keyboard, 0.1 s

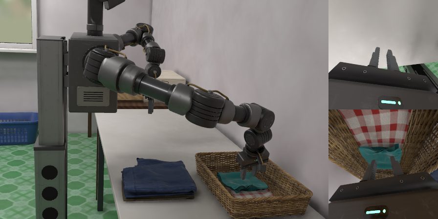R 359 573 1341, 4 89 45, -92 21 -32, 39. L -40 485 1885, 0 100 0, -16 0 -99, 21. Base. Camera 666, 1 24 97, 100 -6 0

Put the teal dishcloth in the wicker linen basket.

R> d1 w1 q3 l1
